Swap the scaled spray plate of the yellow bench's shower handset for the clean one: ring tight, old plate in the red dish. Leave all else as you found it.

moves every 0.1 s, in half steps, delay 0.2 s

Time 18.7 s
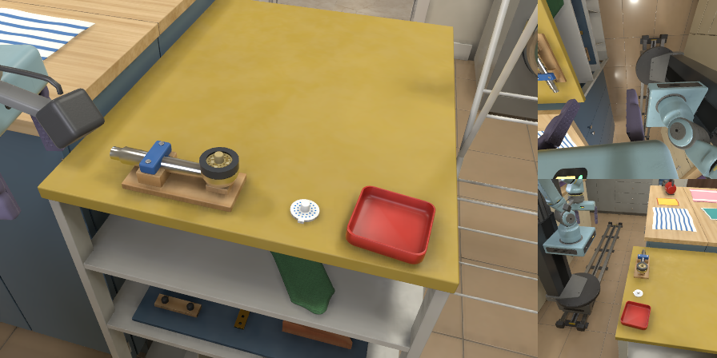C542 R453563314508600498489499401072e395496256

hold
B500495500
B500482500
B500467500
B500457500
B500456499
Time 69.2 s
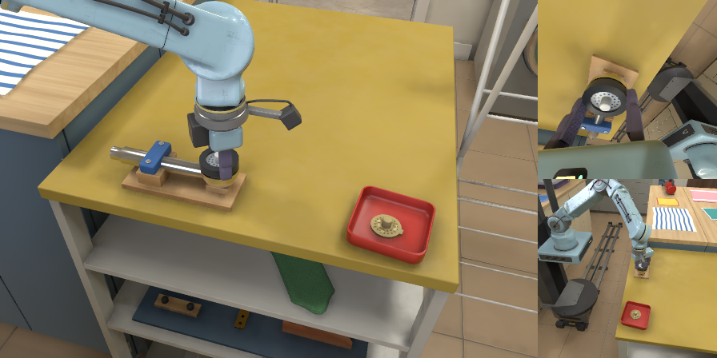C542 R486612381500600501533501406057e418530348

R502500490498494499500
R509500495499466502500
R517500506499436502500
R523500513500410500500
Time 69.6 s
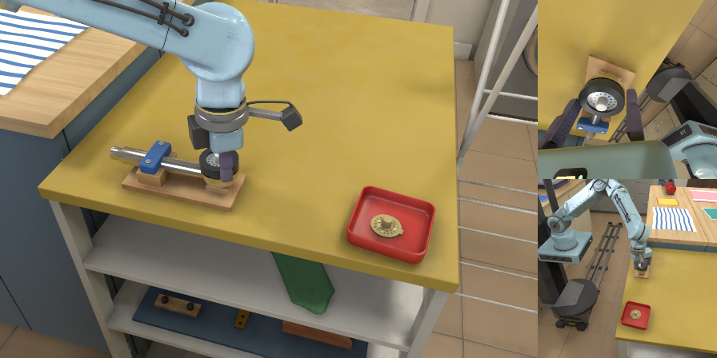C542 R487612380500600500542500409069e420530347

R520500523500392500500
R518502528499388502500
R511502532499384502500
R504500533500384500500
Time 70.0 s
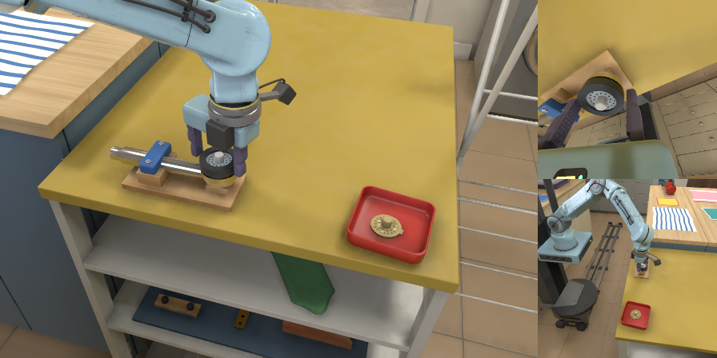C542 R492612384500600500593500463069e428530344

R497500534500384500500
R492500532499386502500
R485500528501386503500
R477500525501386503500
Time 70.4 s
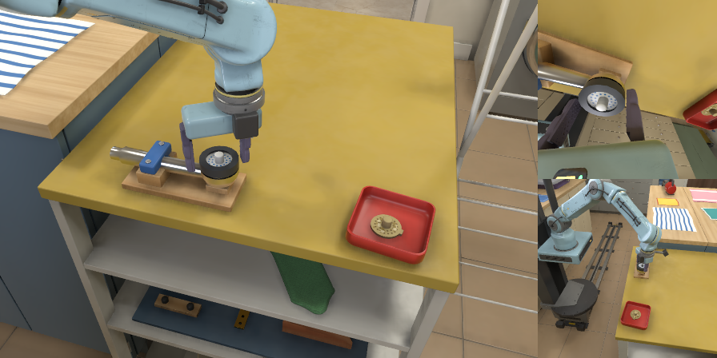C542 R491612391500600500588500547069e434532341

R474500519500386500500
R470500512500386500500
R469500505500386500500
R467500500499386502500
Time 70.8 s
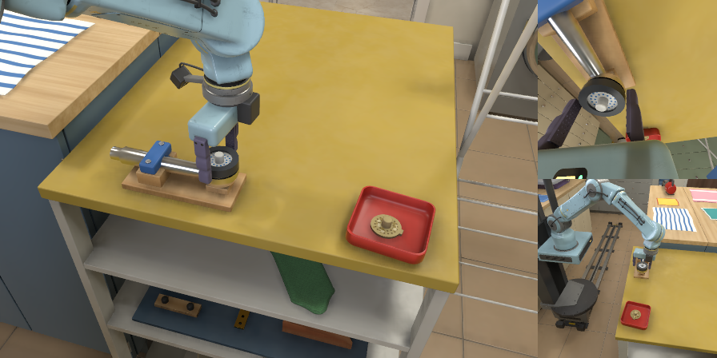C542 R486612395500600500521500598069e436530338

R468500494499386502500e515480469
R470500484501384503500e517478464
R475498477502386501500e513478462
R479498475500386500500e515480463
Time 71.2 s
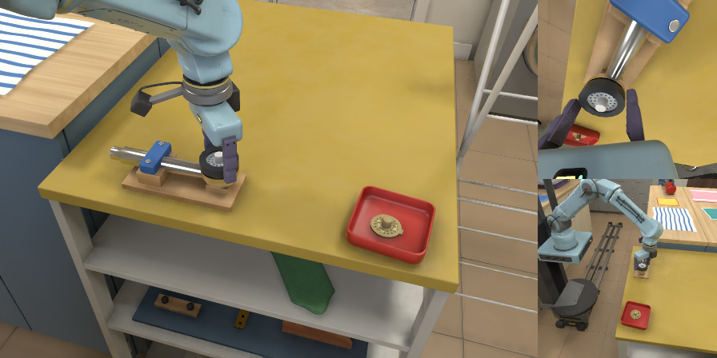C542 R479612393500600500438500579069e439526332

R485500471500386500500
R493500468499388502500
R499500469499392502500
R505500471501394503500
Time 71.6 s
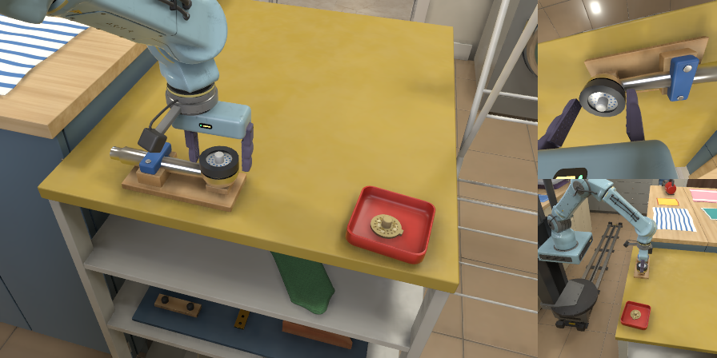C542 R476612387500600500400500504069e443522324

R511500472502394501495
R517500479500406500500
R519500489500422500478
R515500496499450502500
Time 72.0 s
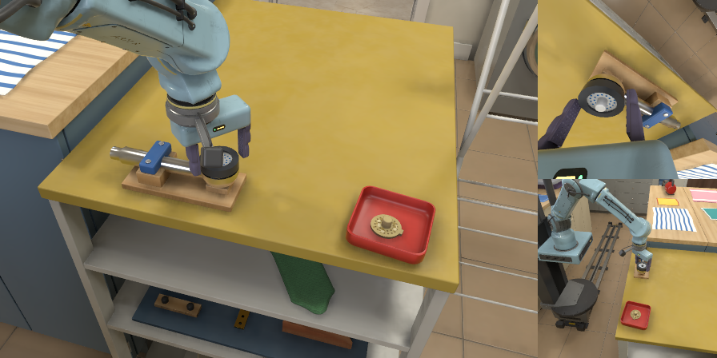C542 R478612382500600500425500433064e448522317

R505500498499480502500
hold
R498500499500502500500
R495500502500524500500
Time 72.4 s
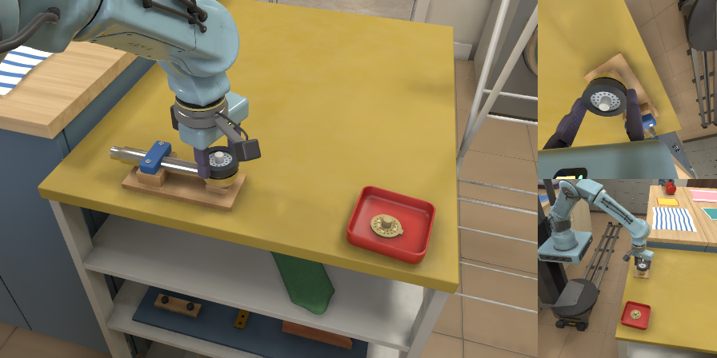C542 R480612381500600500443500418058e450523315

R489500508500556500500
R486500516500582500500
R488500521500600500500e478500527
R491500524500608500500
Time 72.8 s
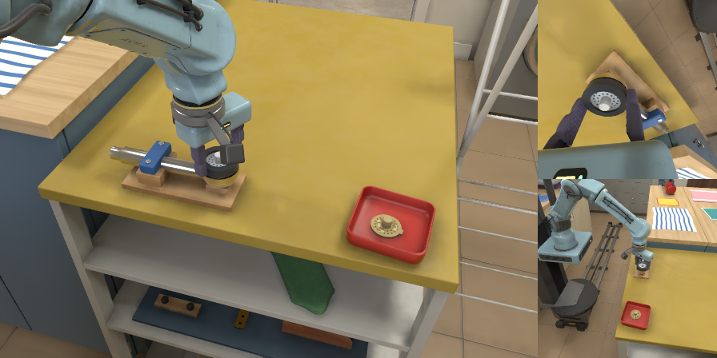C542 R478612383500600500417500444058e447522318

R496502527498608499500
R501502527498608499500
R508502526499612497500
R515502525499614497500
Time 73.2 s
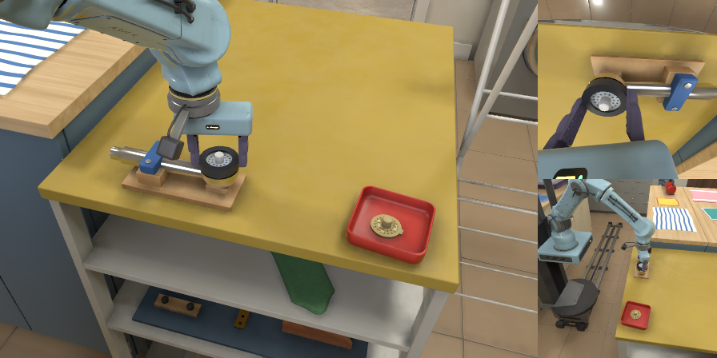C542 R477612389499600500402499521058e442523326

R519502520499614497500
R525502516499616497500
R528502511499618497500e491520529
R531502506497618496500e493518525
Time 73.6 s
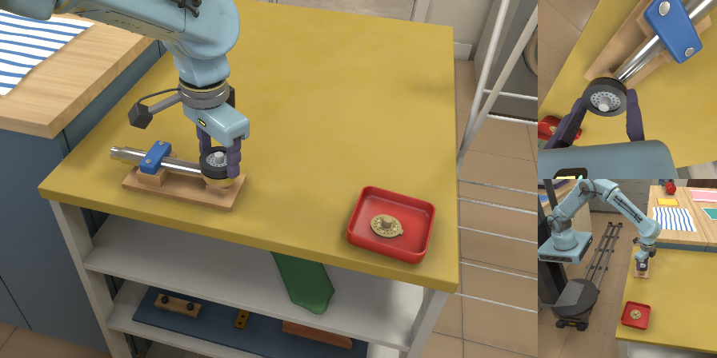C542 R481612394499600501454499589058e438527333

R532502497497618496500
R531502490496618498500
R527502484496618498500
R524502478496618498500
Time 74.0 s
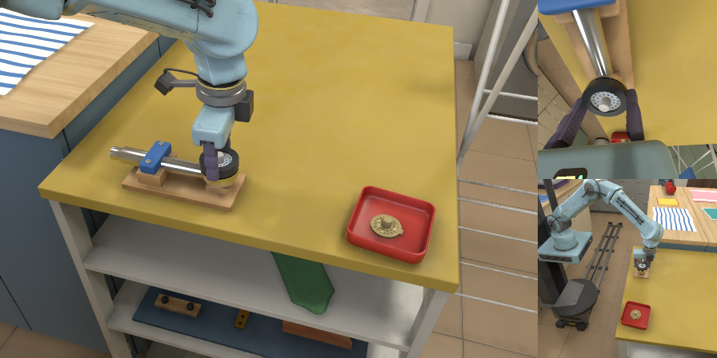C542 R487612394500600501540499592058e436530338

R519502474496618498500
R515502469497618501500
R506502468497618501500
R500500467497616501500
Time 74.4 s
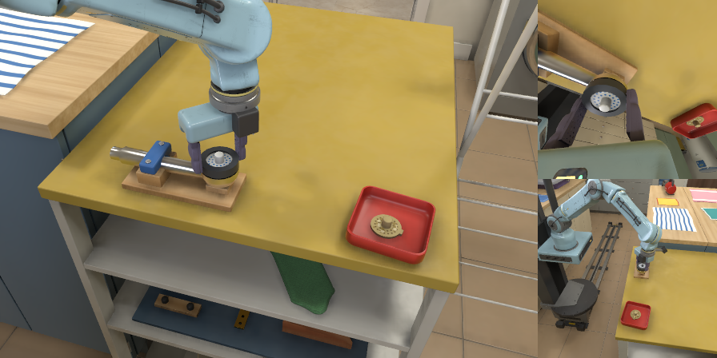C542 R491612389500600501597500526058e432531341

R493500468497618501500
R489500471498612499500e469496514
R487500476500594500500
R488500483500570500500
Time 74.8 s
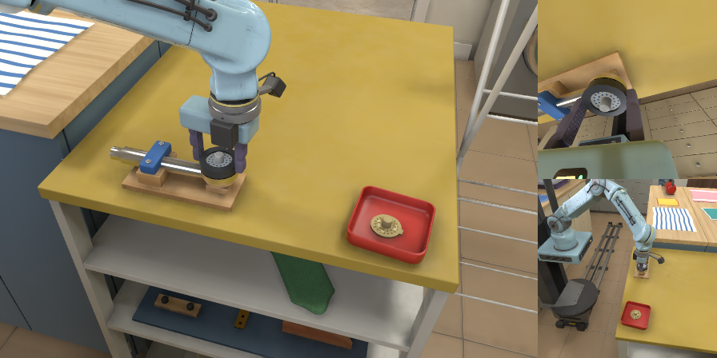C542 R490612383500600500582500443058e425530345

R494500490497536501500
hold
R500500496500500500500
hold
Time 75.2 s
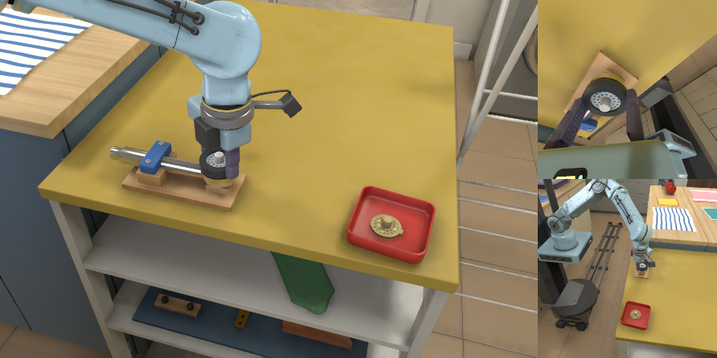C542 R488613382500600500559500419058e422530347

hold
R503500495500498500511
R505500494500492500500
R510500498499466502500
R515502511499434502500
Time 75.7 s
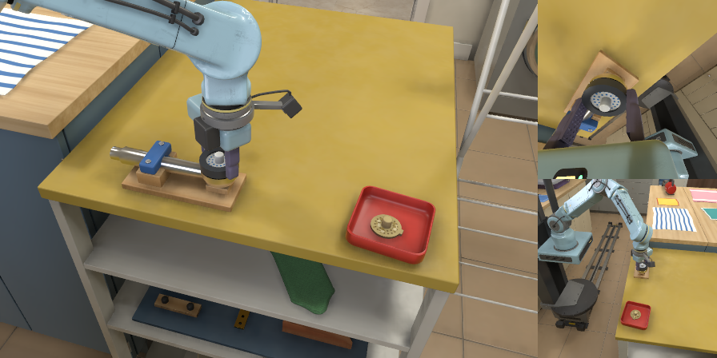C542 R489612381500600500559500420063e422530346

R517502519500408500500
R514500527500390500500
R507500532500384500500
R501502536499382502500
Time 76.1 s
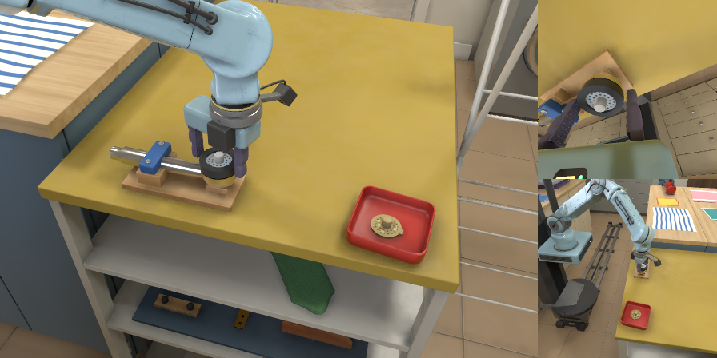C542 R492613384500600500593500462069e429531343

R495500535499382502500
R487500532500382500500
R479500526502384501500
R474500523501382503500
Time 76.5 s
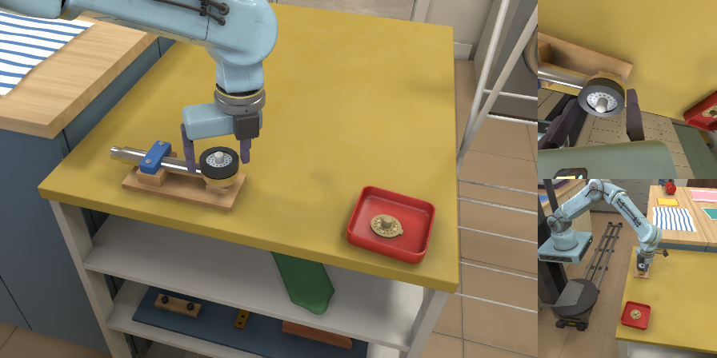C542 R491612391500600500588500548069e434532341

R471500515499382502500
R467500509500382500500
R466500502500382500500e510480474
R468498494500382500500
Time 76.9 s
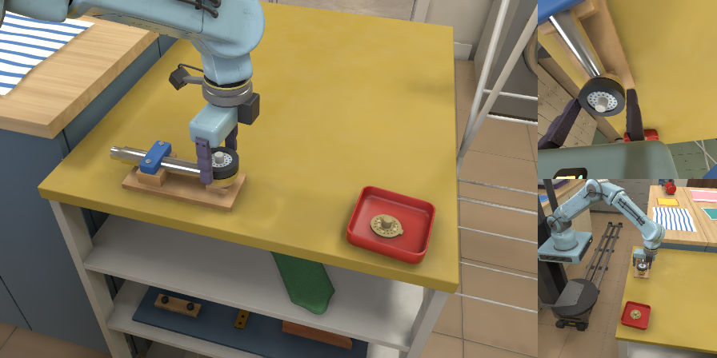C542 R486612395500600500517500599069e436530338

R469498485499382502500
R472500480499382502500
R479500475501384503500
R485500471501386503500
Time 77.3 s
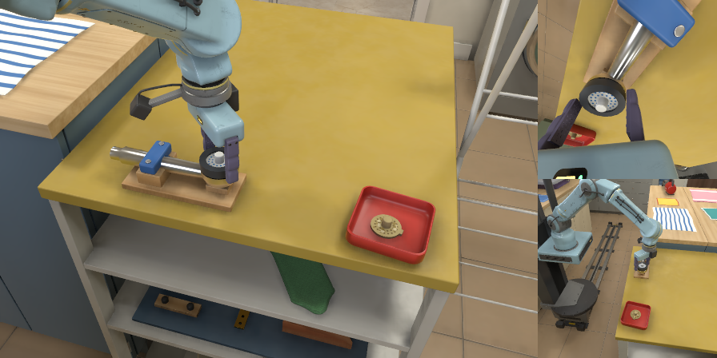C542 R479612393500600500434500575069e439525331

R489500471500392500500
R497500470500392500500
R504498469501394503500
R511498472501396503500
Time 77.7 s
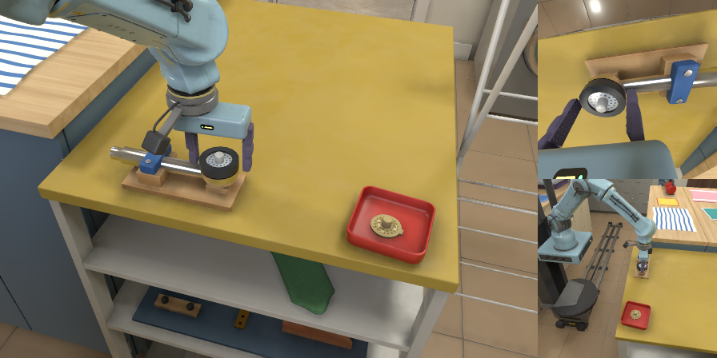C542 R476612387500600500400500500069e443522323

R515500478500404500496e531506466
R518502486500418500500
R517500492502440501479
R508500497502472501500
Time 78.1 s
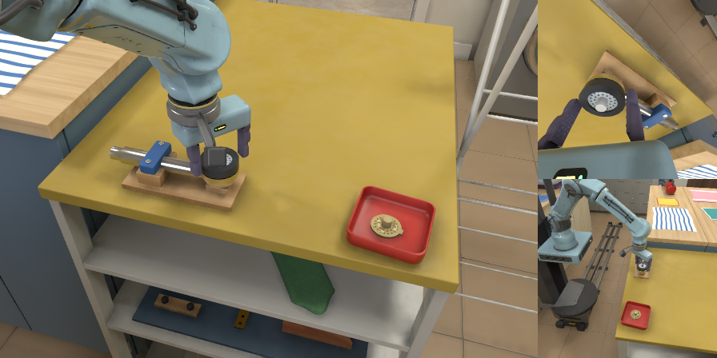C542 R478612382500600500427500431065e450523316

R503500499500492500500
hold
hold
hold
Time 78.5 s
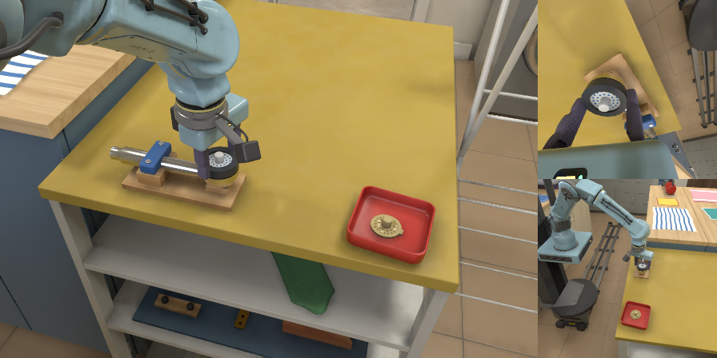C542 R480612381500600500443500418058e451524315

R497500501500516500500
R490500506500544500500
R488500512498570499500
R487500518498590499500
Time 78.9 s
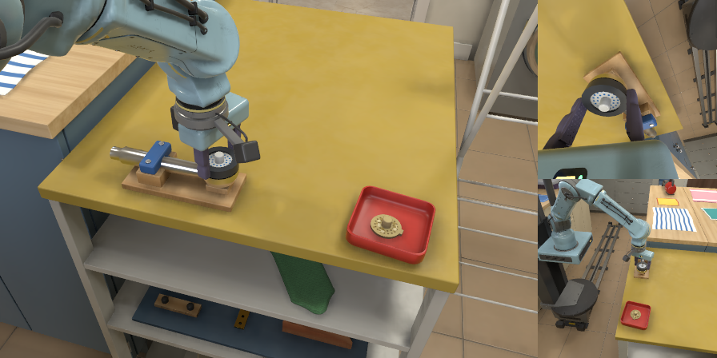C542 R480612382500600500436500423058e450523316

R490500522500602500500
R494500526500608500500
R499500526498610499500
R505502527499608497500
